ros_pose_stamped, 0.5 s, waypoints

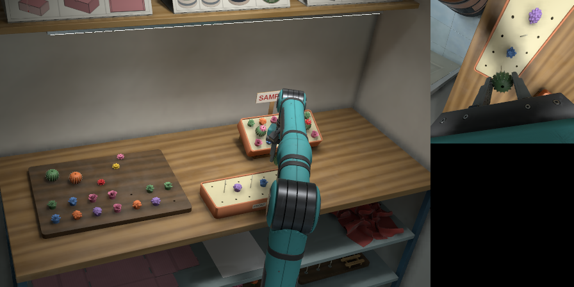R 697 -222 143, 0 1 -100, 57 82 1, 41. Base. Camera -756 440 1190, 81 -24 -54, -22 -97 10
pose: {position: {x: 0.6966, y: -0.2219, z: 0.1427}, orientation: {x: -0.299, y: -0.954, z: -0.004, w: 0.002}}
gripper: {position: 0.0414}
base: {forward: 0.0000, left: 0.0000, turn_left: 0.000}

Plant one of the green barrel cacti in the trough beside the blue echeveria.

pose: {position: {x: 0.6944, y: -0.2245, z: 0.1307}, orientation: {x: -0.299, y: -0.954, z: -0.003, w: 0.001}}
gripper: {position: 0.0387}
base: {forward: -0.0001, left: 0.0000, turn_left: 0.000}
